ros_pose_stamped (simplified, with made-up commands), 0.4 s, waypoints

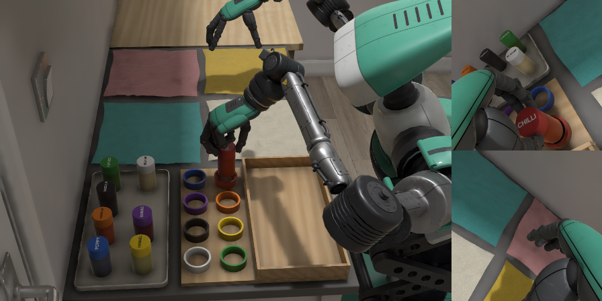R 497 -283 161, 0 0 -100, 100 0 0, 96, tips 15 -12 123, 21 106 124, 4 106 125, -13 107 122, -28 104 102. L 542 60 107, 0 0 -100, -100 0 0, 30, tips 15 -23 124, 24 -68 125, 6 -69 125, -10 -43 56, -22 -42 51. Base. Camera 617 1008 863, -6 -78 -63, -100 7 1
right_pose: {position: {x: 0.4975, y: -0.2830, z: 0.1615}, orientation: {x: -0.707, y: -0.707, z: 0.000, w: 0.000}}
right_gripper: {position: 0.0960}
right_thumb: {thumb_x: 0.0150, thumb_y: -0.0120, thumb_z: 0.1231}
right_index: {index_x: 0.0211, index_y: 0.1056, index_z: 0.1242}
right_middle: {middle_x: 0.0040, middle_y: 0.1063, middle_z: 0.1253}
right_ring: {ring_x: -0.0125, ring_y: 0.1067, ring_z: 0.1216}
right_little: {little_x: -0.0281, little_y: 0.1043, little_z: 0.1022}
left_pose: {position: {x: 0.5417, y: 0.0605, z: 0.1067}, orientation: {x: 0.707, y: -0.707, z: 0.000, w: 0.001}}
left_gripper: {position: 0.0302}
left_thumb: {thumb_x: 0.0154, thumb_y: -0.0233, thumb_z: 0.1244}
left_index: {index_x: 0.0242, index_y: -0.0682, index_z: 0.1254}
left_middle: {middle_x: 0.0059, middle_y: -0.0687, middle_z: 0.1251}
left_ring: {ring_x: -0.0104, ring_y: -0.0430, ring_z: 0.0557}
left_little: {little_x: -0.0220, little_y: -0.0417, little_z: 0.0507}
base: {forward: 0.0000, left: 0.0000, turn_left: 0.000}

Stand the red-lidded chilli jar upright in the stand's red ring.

right_pose: {position: {x: 0.4974, y: -0.2829, z: 0.1615}, orientation: {x: -0.707, y: -0.707, z: 0.000, w: 0.000}}
left_pose: {position: {x: 0.5435, y: 0.0614, z: 0.0945}, orientation: {x: 0.707, y: -0.707, z: 0.000, w: 0.001}}
left_gripper: {position: 0.0152}
left_thumb: {thumb_x: 0.0179, thumb_y: -0.0454, thumb_z: 0.1184}
left_index: {index_x: 0.0224, index_y: -0.0562, index_z: 0.1224}
left_middle: {middle_x: 0.0058, middle_y: -0.0590, middle_z: 0.1220}
left_ring: {ring_x: -0.0106, ring_y: -0.0433, ring_z: 0.0556}
left_little: {little_x: -0.0216, little_y: -0.0417, little_z: 0.0506}
